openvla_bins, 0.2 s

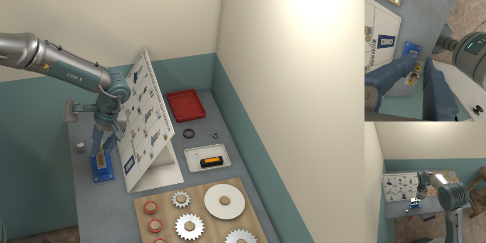R -262 87 1243, -31 72 62, -88 3 -48, 19. Base. Camera 1145, 4 -68 -73

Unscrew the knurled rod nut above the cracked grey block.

122 122 133 137 133 108 108 128 128 128
